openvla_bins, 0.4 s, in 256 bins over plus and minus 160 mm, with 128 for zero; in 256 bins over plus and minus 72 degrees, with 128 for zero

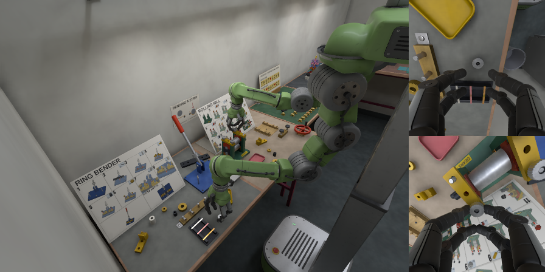R 180 -53 1227, 4 71 70, -98 15 -10, 17, tips 19 -16 147, 18 17 147, -18 4 142, -18 -6 143. L 54 330 880, -5 87 49, 70 37 -60, 35, tips 18 26 147, 18 -26 146, -18 -26 147, -18 26 146. Base. Camera 841, -7 -81 -58

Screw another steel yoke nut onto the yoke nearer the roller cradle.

138 130 125 134 195 176 4 128 127 129 128 129 128 128 130 129 128 126 129 128 128 128 128 128 128 73 128 128 128 128 128 128 128 128 128 128 128 128 128 128 128
